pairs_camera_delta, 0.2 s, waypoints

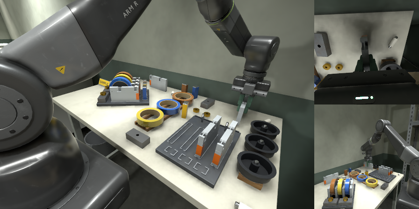R 337 17 575, -1 88 47, 81 28 -51, 14. Base. Camera 331, 1 -89 -46

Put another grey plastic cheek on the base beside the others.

position x=-5 y=-32 z=-20 rotation rx=-0.3 ry=+3.2 rz=+1.3 grip=-14
